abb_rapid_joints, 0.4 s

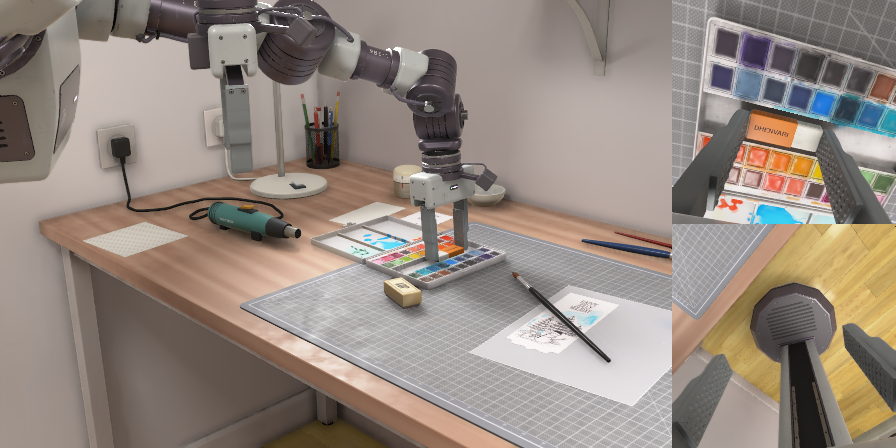R joints 123 9 -93 136 -67 24 -139, 308 -17 295, 0 0 -100, 0 -100 0, 104. L joints 79 14 -134 21 -53 40 55, 660 315 17, 4 -8 -100, -87 -49 0, 60. Torso joints 716. Camera 258 -948 511, 16 93 -32, 98 -18 -3
T_ROB_R: MoveAbsJ [123.4,8.8,-92.9,136.1,-66.7,23.9,-138.6], vmax, fine, tool0;
T_ROB_R: g_MoveTo 104.0;
T_ROB_L: MoveAbsJ [79.4,14.0,-134.3,20.7,-52.5,40.4,55.1], vmax, fine, tool0;
T_ROB_L: g_MoveTo 60.1;
Set_torso [716.3];

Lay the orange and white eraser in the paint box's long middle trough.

T_ROB_R: MoveAbsJ [123.4,8.8,-92.9,136.0,-66.7,23.9,-138.7], vmax, fine, tool0;
T_ROB_L: MoveAbsJ [78.8,13.6,-135.6,19.9,-51.1,41.4,56.2], vmax, fine, tool0;
T_ROB_L: g_MoveTo 56.3;
